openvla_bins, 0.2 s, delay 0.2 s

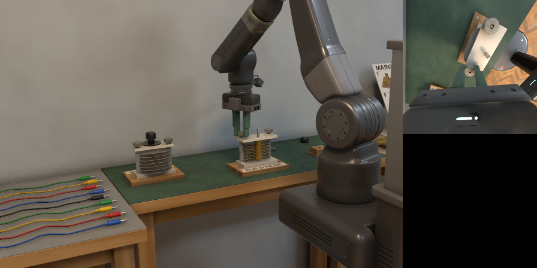R 123 -5 1523, 3 97 25, 79 13 -61, 22. Base. Camera 494, -3 -97 -25

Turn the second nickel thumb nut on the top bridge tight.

128 128 128 131 209 149 33 128 128 128
